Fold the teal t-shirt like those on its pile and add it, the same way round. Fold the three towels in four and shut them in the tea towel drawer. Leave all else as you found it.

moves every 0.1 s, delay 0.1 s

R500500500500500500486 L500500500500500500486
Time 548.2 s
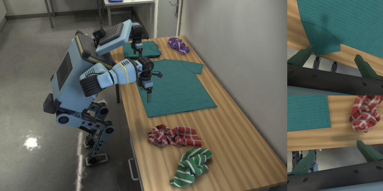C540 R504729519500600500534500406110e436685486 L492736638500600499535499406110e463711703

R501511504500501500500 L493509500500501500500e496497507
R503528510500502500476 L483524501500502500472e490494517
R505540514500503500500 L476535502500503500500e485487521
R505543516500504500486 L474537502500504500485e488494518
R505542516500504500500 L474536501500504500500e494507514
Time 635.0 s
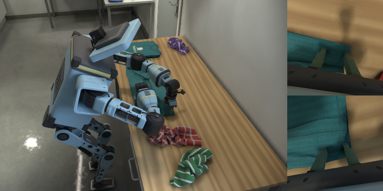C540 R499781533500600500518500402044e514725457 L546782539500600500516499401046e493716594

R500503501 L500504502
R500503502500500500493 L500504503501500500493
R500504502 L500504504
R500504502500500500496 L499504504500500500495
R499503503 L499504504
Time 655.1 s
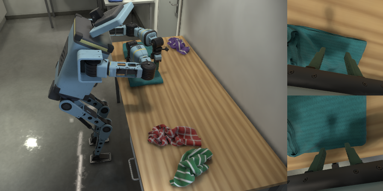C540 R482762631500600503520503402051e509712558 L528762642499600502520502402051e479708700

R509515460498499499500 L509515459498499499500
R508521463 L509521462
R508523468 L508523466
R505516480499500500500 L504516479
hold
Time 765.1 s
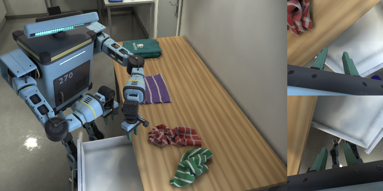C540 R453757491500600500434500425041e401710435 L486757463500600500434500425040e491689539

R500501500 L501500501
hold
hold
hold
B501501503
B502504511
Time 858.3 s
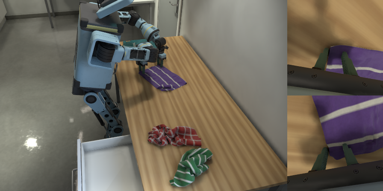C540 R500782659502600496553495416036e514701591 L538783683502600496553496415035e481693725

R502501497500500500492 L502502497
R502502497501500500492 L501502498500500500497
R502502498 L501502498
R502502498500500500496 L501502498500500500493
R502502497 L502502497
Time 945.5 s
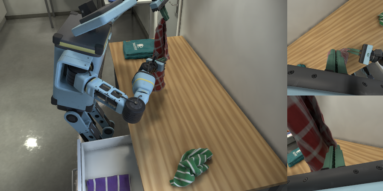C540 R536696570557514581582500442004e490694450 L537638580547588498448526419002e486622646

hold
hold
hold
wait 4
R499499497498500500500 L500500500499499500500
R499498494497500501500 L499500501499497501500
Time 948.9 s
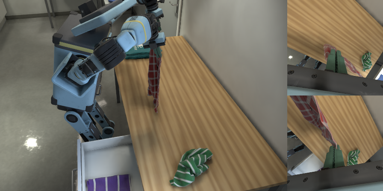C540 R522664523531594512594472480002e469618448 L526656580530596500553483417003e485624651

R497491493492499501500e504499507 L497506496497492501500
R498492494494499501500 L498504497498494501500
R499496496495499501500 L499505498498496501500
hold
R500499500
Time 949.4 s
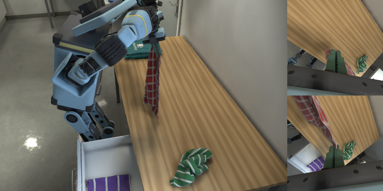C540 R521659519528596500595472486002e471616452 L524659578528596499564481426003e486624651

hold
hold
hold
hold
hold
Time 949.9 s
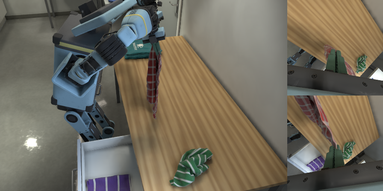C540 R521659519528596499595472486002e471616452 L524659578528596498564480426003e486625651

hold
hold
hold
hold
hold
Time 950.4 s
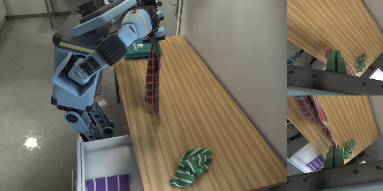C540 R521659519528596499595472486002e471616452 L524659578528596498564480426003e486625651

hold
hold
hold
hold
hold
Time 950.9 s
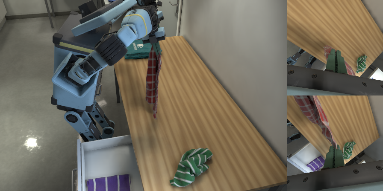C540 R521659519528596499595472486002e471616452 L524659578528596498564480426003e486625651

hold
hold
hold
hold
L500500501502506500500
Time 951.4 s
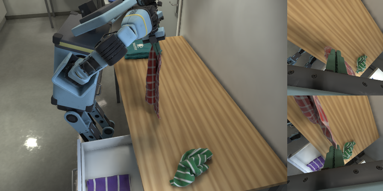C540 R521659519528596499595472486002e471616452 L524659578528596498564480426003e486625651

R500500499500501500500 L500500501504513500500
L500500501505516500500
R500500498500501500500 L500500501505516500500
R500500498500502500500 L500500501505516500500
L500500501505516500500
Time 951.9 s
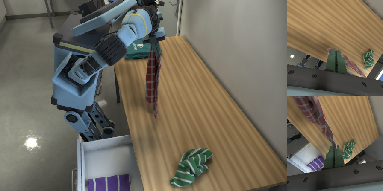C540 R521659519528596499595472485002e470616452 L524659579528596499547485413003e487626651

R501500499500501500500 L500500501505516500500
L500500502505516500500
R500500499500501500500 L500500502505516500500e500501501
R500500499 L500500501505516500500
R500500499501501500500 L500500501505516500500
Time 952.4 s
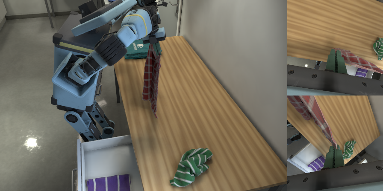C540 R521659518528596498594472483002e470616452 L524659579528596499518494402003e488627651

R500500498501502501500 L500501501505516500500
L500500501505516500500
R500500499500501500500 L500500501505516500500
R500500499 L500500501505516500500
R500500498500501500500 L500500502505516500500e500501501
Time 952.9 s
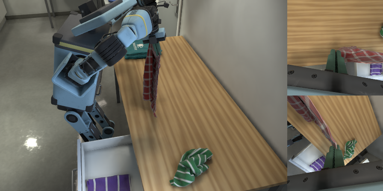C540 R521659518527596499594473480002e470616451 L524659579528596499488502401003e489629651

R501500497500502500500 L500500502505516500500
L500500503505515500500
L500501502504510501500
R500500498 L500500502
hold
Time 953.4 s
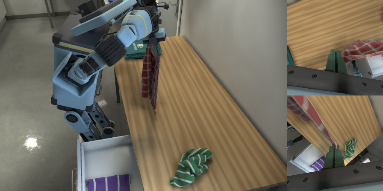C540 R521659518527596499594473478002e470616451 L524659580528596499463509408003e489630651

hold
hold
hold
hold
hold
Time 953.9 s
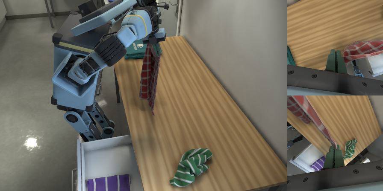C540 R521659518527596499594473478002e470616451 L524659580528596499462510408003e489630651

hold
hold
hold
hold
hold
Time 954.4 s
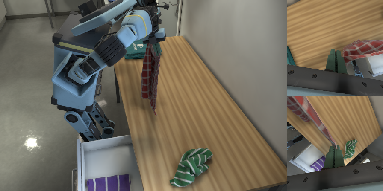C540 R521659518527596499594473478002e470616451 L524659580528596499462510408003e489630651

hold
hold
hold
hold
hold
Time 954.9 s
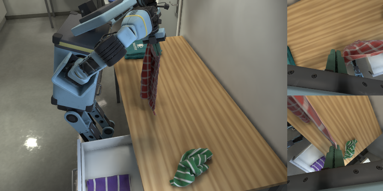C540 R521659518527596499594473478002e470616451 L524659580528596499462510408003e489630651

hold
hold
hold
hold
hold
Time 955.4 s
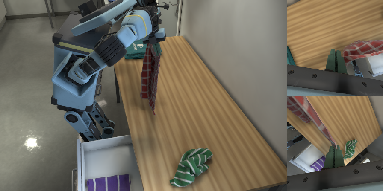C540 R521659518527596499594473478002e470616451 L524659580528596499462510408003e489630651

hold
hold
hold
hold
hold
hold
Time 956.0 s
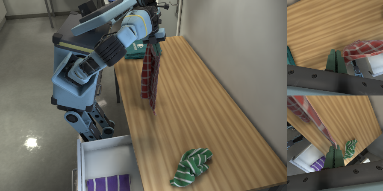C540 R521659518527596499594473478002e470616451 L524659580528596499462510408003e489630651

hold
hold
L500500501493501499500
L500501500486502499500
L500501501484503499500
L500500501484504499500e491516525
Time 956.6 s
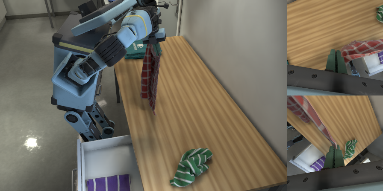C540 R521659517527596499594473478002e470616451 L524659579528595488461500408003e489633656

L499500500483504500500
L499500500483503500500
L500500500483503499500
L500500501483503499500
L500500501483504500500
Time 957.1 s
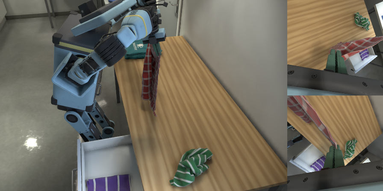C540 R521659517527596499594473478002e470616451 L524659579527587458454473415003e485643668

L500500501482504500500
L500500500482503500500
L500500500483503500500
L500500500483504499500
L500500500482504499500e485519515
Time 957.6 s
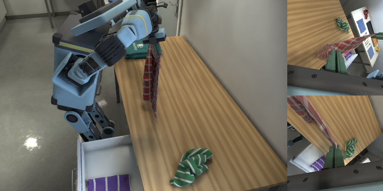C540 R521659517527596499594473478002e470616451 L524659579524571434450451429003e479655678

L500499501482504500500
L500499501484503500500
L500500501490502500500
hold
L500499500499500500500
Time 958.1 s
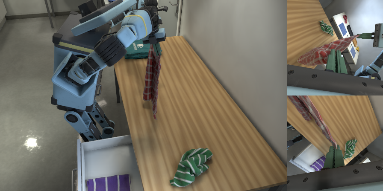C540 R521659517527596499594473478002e470616451 L524659580519548414445433450003e473664684

hold
hold
hold
hold
hold
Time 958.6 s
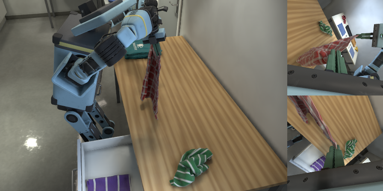C540 R521659517527596499594473478002e470616451 L524659579519547414445432451003e473664684

hold
hold
hold
hold
hold
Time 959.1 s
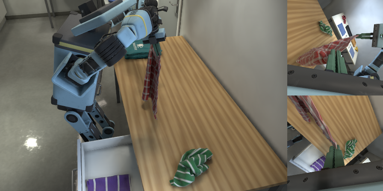C540 R521659517527596499594473478002e470616451 L524659579519547414445432451003e473664684

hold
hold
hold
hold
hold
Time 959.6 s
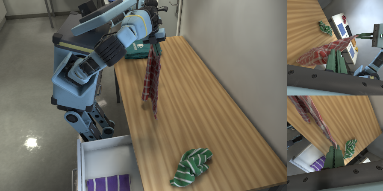C540 R521659517527596499594473478002e470616451 L524659579519547414445432451003e473664684

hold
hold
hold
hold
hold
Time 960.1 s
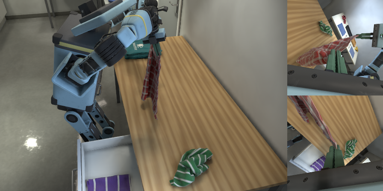C540 R521659517527596499594473478002e470616451 L524659579519547414445432451003e473664684

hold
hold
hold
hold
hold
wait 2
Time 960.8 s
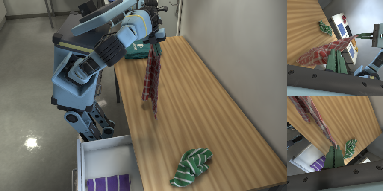C540 R521659517527596499594473478002e470616451 L524659579519547414445432451003e473664684

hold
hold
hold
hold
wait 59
L500500500502501493500
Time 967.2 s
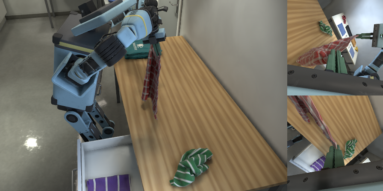C540 R521659517527596499594473478002e470616451 L524659579519547414445432451003e473664684

L500500500505501487500
L500500500506501484500
L500499500506501484500
L500500500506501483500
L500500500506501484500
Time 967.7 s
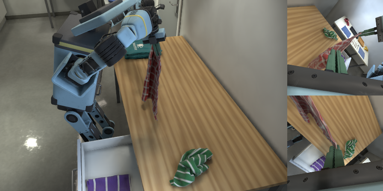C540 R521659517527596499594473478002e470616451 L524659579530548417430452447003e472664685

L500500500506501484500
L500500500506501484500
L500500501506501484500
L500500501506501484500
L500501500506502484500e494498504
